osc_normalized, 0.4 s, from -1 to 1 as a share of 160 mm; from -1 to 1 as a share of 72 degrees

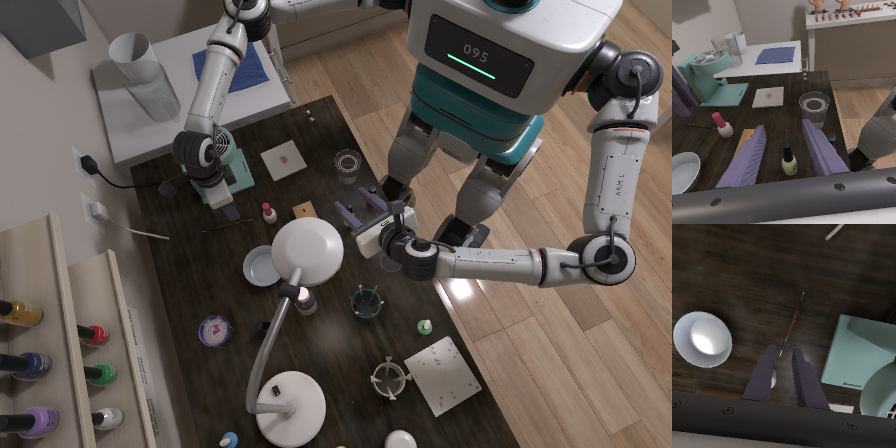R 581 -323 87, 0 1 -100, -45 -89 0, 24. L 409 -88 138, -29 -82 -49, -94 34 0, 54. Base. Camera 755 174 994, -30 -27 -91, -61 79 -4

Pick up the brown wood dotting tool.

[0.059, -0.051, -0.206, -0.003, 0.002, -0.125, 0.62, 0.000, 0.000, 0.000, 0.000, 0.000, 0.000, 0.15, 0.000, 0.000, 0.000]
